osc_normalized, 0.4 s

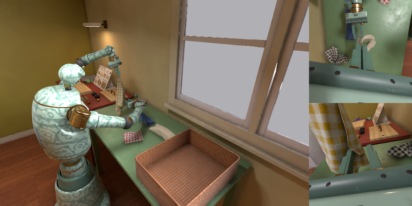R 575 137 173, -10 99 -5, 100 10 0, 30. L 528 161 426, 13 -34 -93, -96 18 -20, 2. Base. Camera -78 -1149 819, 55 72 -43, 80 -61 0

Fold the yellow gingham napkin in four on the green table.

[0.001, 0.010, 0.001, -0.001, 0.007, 0.000, 0.45, 0.000, 0.000, 0.000, 0.000, 0.000, 0.000, 1.00, 0.000, 0.000, 0.000]
